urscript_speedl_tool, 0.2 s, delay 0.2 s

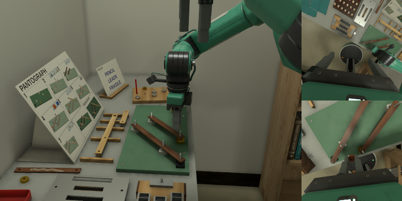R 84 470 886, 1 100 0, 26 -1 97, 18. L 90 124 660, 0 100 0, -22 0 98, 110. Base. Camera 1361, 0 40 92, 100 0 0

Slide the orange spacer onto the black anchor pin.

speedl(in_tool([-0.054, -0.159, 0.031, 0.00, 0.00, 0.00]), a=5) # right
rq_move(255) # right
speedl(in_tool([0.000, -0.003, 0.000, 0.00, 0.00, 0.00]), a=5) # left
rq_move(0) # left
set_base([0.000, 0.000, 0.00])
